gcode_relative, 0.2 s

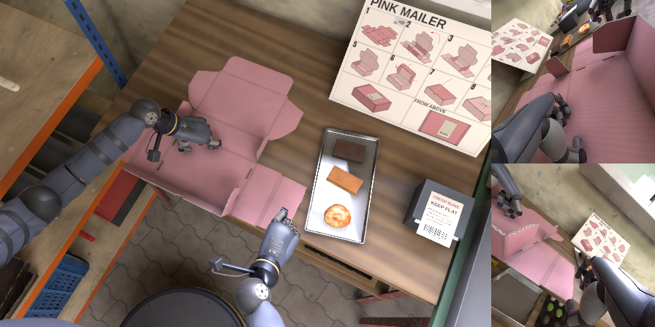R 482 -159 27, 40 2 -91, 91 3 41, 27, tips 16 18 107, 17 75 108, 6 44 74, -10 41 66, -22 39 59. L 597 138 -2, 0 2 -100, -49 87 2, 27, tips 18 -17 106, 16 -75 106, 6 -43 75, -10 -40 66, -21 -39 60. Base. Camera 289 -228 981, 31 22 -93, 46 -89 -6

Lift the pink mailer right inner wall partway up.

T1 G91 G1 X2.8 Y-0.6 Z-18.0 A0.0 B-0.7 C0.0 S26.5
T2 G91 G1 X0.0 Y0.0 Z0.0 A0.0 B0.0 C0.0 S34.6
